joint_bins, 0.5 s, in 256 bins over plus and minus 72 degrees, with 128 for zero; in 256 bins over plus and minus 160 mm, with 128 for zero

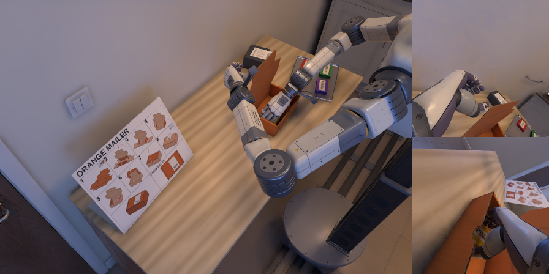R joints 54 27 -99 97 40 -30 -14, 443 40 19, 37 4 -93, -9 100 0, 64, tips 15 6 124, 20 85 125, 4 86 125, -13 86 121, -27 85 109. L joints 49 67 -67 111 123 -8 16, 544 145 312, 5 -92 -39, -99 1 -13, 29, tips 15 -25 125, 21 -69 125, 4 -69 125, -13 -70 122, -27 -72 109. Torso joints 845. Base. Camera 52 971 1103, 40 -48 -78, -77 -64 0

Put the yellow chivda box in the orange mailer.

132 131 130 137 131 122 130 172 128 128 128 128 127 128 128 128 128 128 128 128 128 130 128 128 128 128 128 128 128 128 77 128 128 128 128 128 128 128 128 128 128 128 128 128 128 128 128 128 128 128
